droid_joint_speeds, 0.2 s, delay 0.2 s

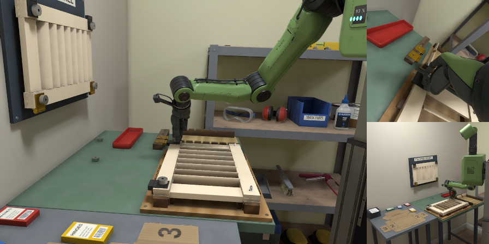R joints 6 34 88 -106 107, 385 -480 61, 2 2 -100, -42 -91 -2, 12, tips 10 30 123, 24 59 125, 3 54 124, -10 43 56. Torso joints 829. Base. Camera 745 459 364, -37 -90 -23, -93 37 4

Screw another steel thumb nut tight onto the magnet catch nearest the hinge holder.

[0.26, -0.06, -0.38, -0.20, 0.29, 1.00, 0.000, 0.000, 0.000, 0.000, 0.000, 0.000, 0.000, 0.000, 0.000, 0.000, 0.000, 0.000, 0.000, 0.000, 0.000, 0.00]
